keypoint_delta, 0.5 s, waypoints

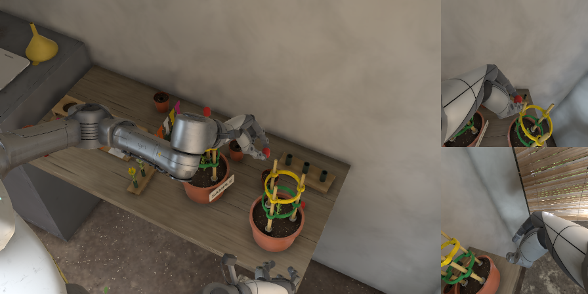R 141 1047 438, 26 61 75, 94 3 -34, 16, tips 15 28 134, 16 73 136, 7 47 80, -11 44 71. L 107 939 697, 61 77 -19, -29 0 -96, 6, tips 16 -34 134, 18 -63 135, 7 -49 68, -11 -47 60. Base. Camera 2041, 0 80 60, 100 0 0

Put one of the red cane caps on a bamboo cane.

R500500501505501498496500501t500500500i500500500m500500500r500500500 L523507495501500505497500494t501492498i500508497m500501501r500500500 B500500500
